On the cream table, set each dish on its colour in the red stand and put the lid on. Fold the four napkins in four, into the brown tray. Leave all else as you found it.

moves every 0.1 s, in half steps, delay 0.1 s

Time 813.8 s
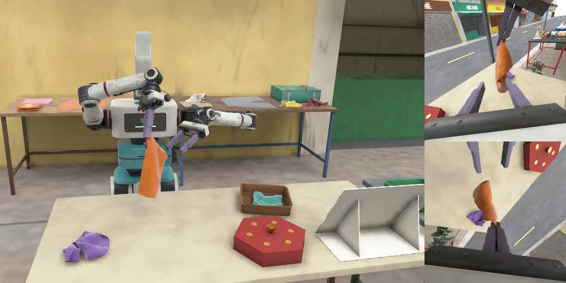C517 R441611606498581441562455436002e372581654 L465630628451538421415500553061e551623732

hold
hold
hold
hold
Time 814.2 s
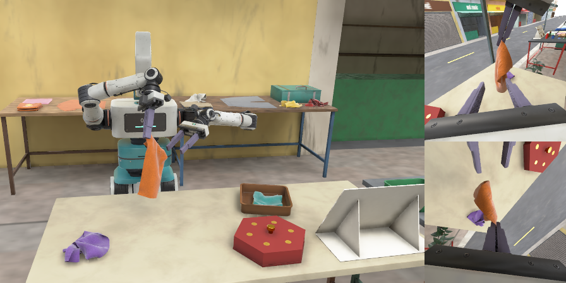C517 R441611606498581441562455436002e372581654 L465630628451538421415500553061e551623732

hold
hold
hold
hold
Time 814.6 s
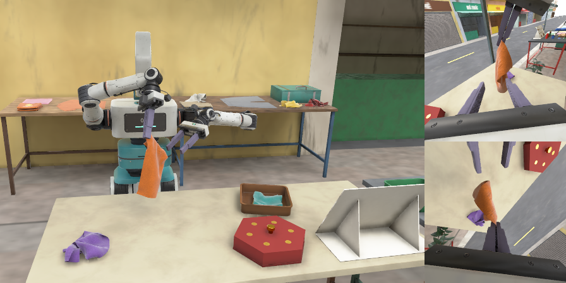C517 R441611606498581441562455436002e372581654 L465630628451538421415500553061e551623732

hold
hold
hold
hold
hold
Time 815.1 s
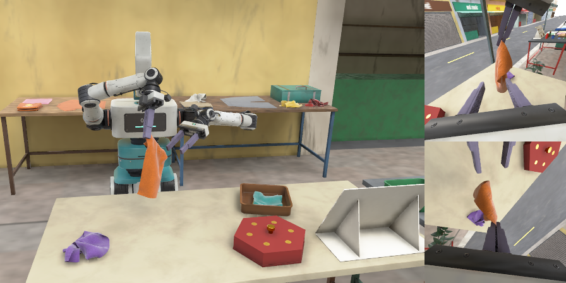C517 R441611606498581441562455436002e372581654 L465630628451538421415500553061e551623732

hold
R497504506501502499500 L505502506500502497500
R494508514504504496500e487492504 L514504512502502493500
R490516528506504492500e474486505 L525508521503502489500
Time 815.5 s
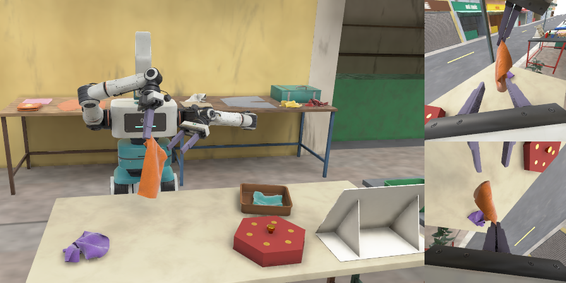C517 R440612607498582442560455434002e370581654 L467631629451539422415502553061e551622733

R486522538509508489500e469494499 L533512530503502483500
R484528542510510488500 L541514535505502479500
R484530545512510486500 L543514537506502478500
R483530546512510486500e465500497 L543514537506504478500
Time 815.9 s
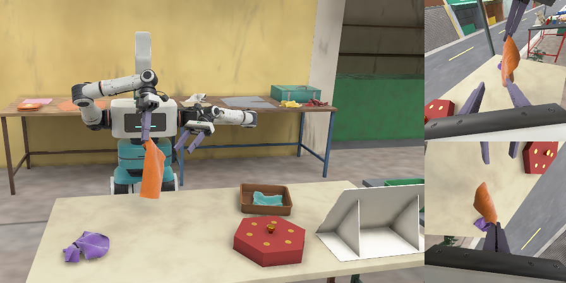C517 R437618616503585447552454428002e363581653 L475633637457549424417512555061e552621742

R483528546513510488500e463490504 L541516538506504478500
R484526545512510489500e469496502 L538518535506502480500
R486526543510510490500e476504498 L530518529506502480500
R487522539510510493500 L520518525506504480500
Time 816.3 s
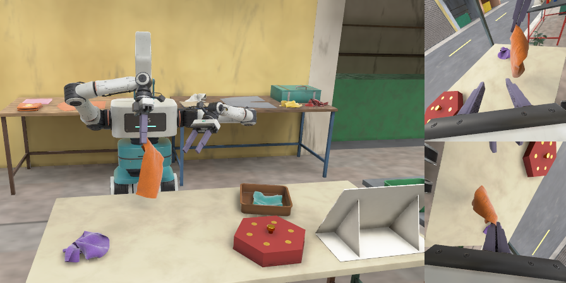C517 R433624626506588454542456421002e356580653 L483637644463558427421522558061e552621750

R489518538509510495500 L515518525506504480500
R490518536509510495500 L510520523506502480500
R489518535509510495500 L509520522506502480500
R489518535509510495500 L509520522506504480500
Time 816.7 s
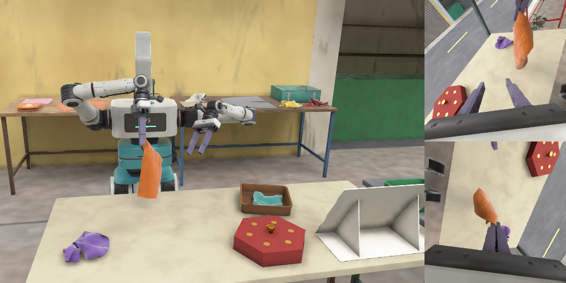C517 R431628634507591459533459415002e353581652 L486641650471566431427531561061e552621750

R489518535507510493500 L510520523508504482500
R490516534506508495500 L509520522508504482500
R492514529507508496500 L508518517506502483500
R495512521506508497500 L507514513505502487500
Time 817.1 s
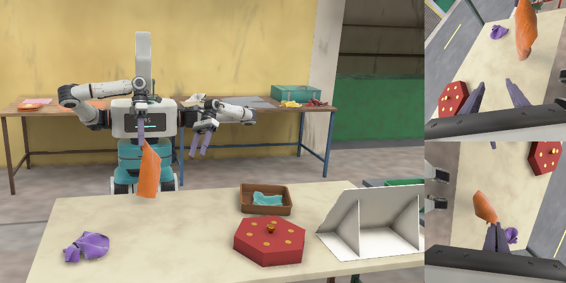C517 R429632641508593463526462411002e350582652 L488646654479573435433537564061e552620749

R497510511504506499500 L504510507505504490500
R498510504504504499500 L500508503505504493500
R500512497504504499500 L500506500504502496500
R500514492 L500508500503502497500
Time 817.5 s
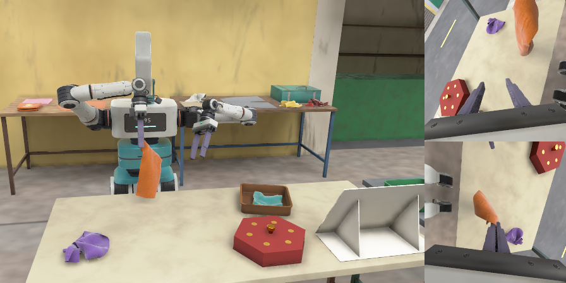C517 R428634642508594466522465409002e350583652 L488647655481576438437539567061e552620746

R502514487503502500500 L500510500
R503516483 L497512500501502499500
R506518480503500500500 L496512498503502497500
R506516478504500502500 L496512498502502496500e499492493
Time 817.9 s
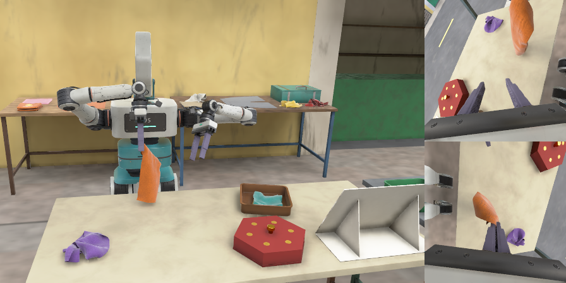C517 R429638639508594467521467408002e351586650 L488650655481577440438539569061e552620745

R505514473506500500500 L496512498502502496500
R507514472506500500500 L494510500502502496500
R507514469507500502500 L493512498502502496500
R508514471507500502500 L493512498502502496500
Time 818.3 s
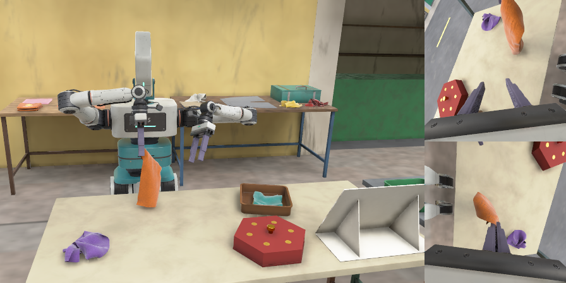C517 R431641633506596472522472407002e352589648 L487652655483579441441540570061e552619743

R507516472507500502500 L493512498504502496495
R505520473506500500500 L493512498503502494500
R505522476506500500500 L493512495502502496491
R506524478504500502500 L492512497502504496500
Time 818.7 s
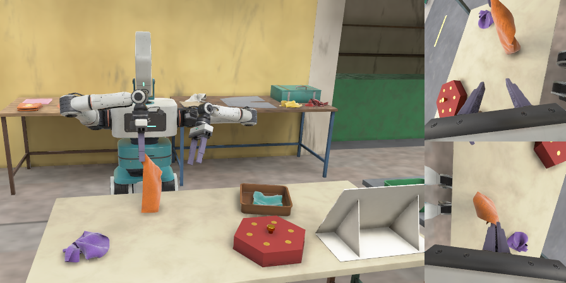C517 R432645627506597477522477405002e354592646 L485655654485580443443541572052e552619739

R506524478504500502500 L493512495502504496497
R504524477506500500500 L493512495503502494500
R504526477506500500500 L492512497503502494496
R506526478506500500500 L492512497502504496500
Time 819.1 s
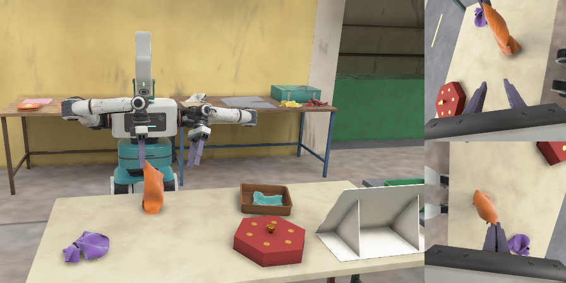C517 R433650622505598481522481404002e356596645 L483658653487582444447541574045e551619734

R506524478506500503500 L494514497503504497497
R504524477506500503500 L493512495503502497500
R505526479506500500500 L490512495503502494500
R505526479506500500500 L492514497503504494500
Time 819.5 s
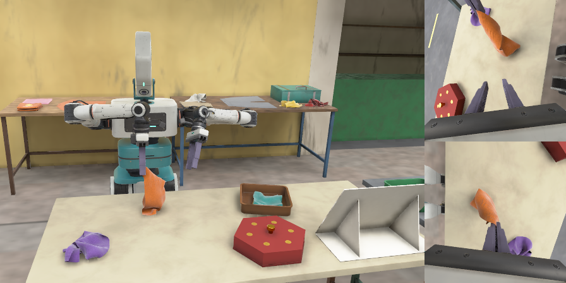C517 R434656617503599486522486404002e360599643 L482661652488584446450541576042e551619730

R505526479504500502500 L492514497502504496500
R505528479504500502500 L492514497502504496500
R505528479503500500500 L490512495500504494500
R504528480503500500500 L492512494502502493500
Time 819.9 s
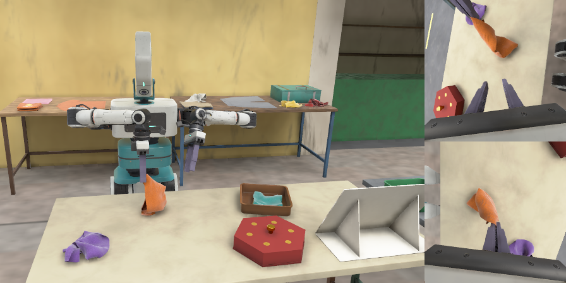C517 R435662612502599490523489403002e363603642 L480664651490585448453542578042e550619726

R504526480504500502500 L492514497503502494500
R506526480504500502500 L493514495502504496500
R506528480504500502500 L493514495502504496500
R504526480503500500500 L492512497502502496500
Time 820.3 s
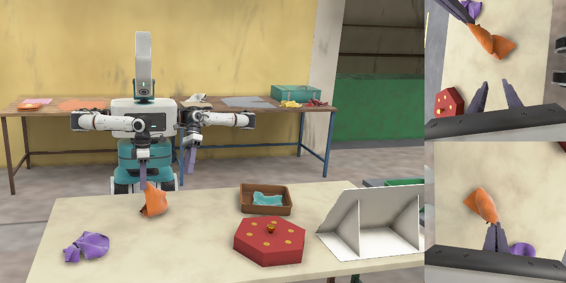C517 R437668608501600493523493403002e367607642 L478667651492586449457543580042e548620721

R503524483503500500500 L492512497502502496500
R502516487503500500500 L494510497502502496500
R503510492 L497506497
R502506496
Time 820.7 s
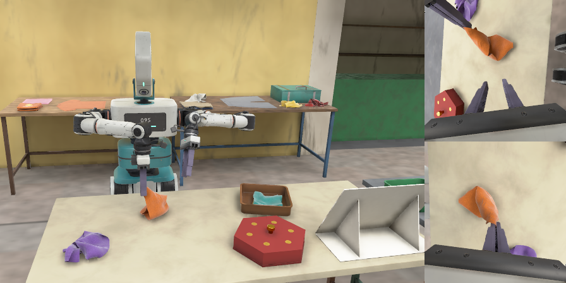C517 R437672605501600495523495403002e369610642 L477669650494587450459543580042e547620718

hold
hold
hold
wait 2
L492502497497500497500
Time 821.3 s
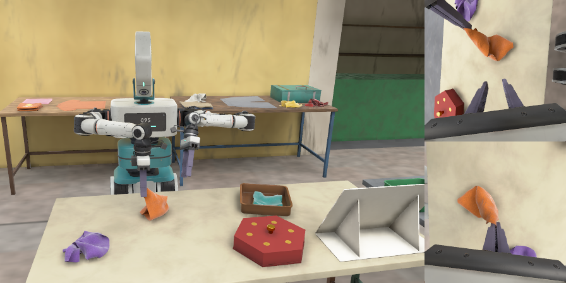C517 R437672605501600495523495403002e369610642 L477669650494587450459543580042e547620718

L482504492492500494503
L469510485483500488500
L458512479478500485505
L450514476475500482500e451500415
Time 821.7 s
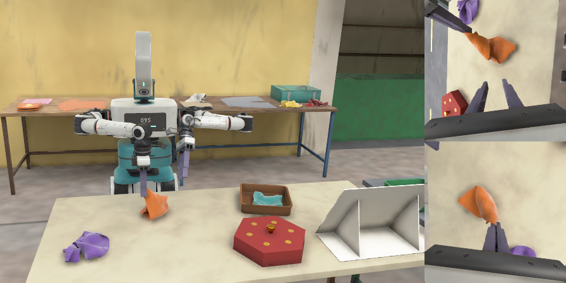C517 R437672605501600495523495403002e369610642 L470671647500581441463555575043e542621708

L447514475472500482507e434504408
L444512475471498481500
L444512475472498482504
L444512475472500482500
